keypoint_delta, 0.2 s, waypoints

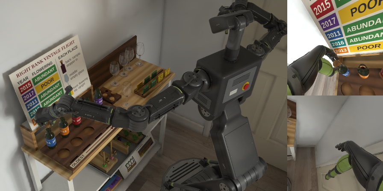R 499 924 1742, 0 100 0, -35 0 94, 96, tips 15 -12 123, 21 106 124, 4 106 125, -13 107 122, -28 104 102. L -394 1068 1048, -7 98 20, 99 10 -12, 21, tips 15 -29 124, 24 -64 125, 6 -65 126, -10 -43 56, -22 -42 51. Base. Camera 1256, 3 65 76, 100 -4 0

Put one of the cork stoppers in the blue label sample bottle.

R501500502498501498498501498 L500514500487498501515501498t500490498i498506498m500507498r500500500l501501500 B500500500
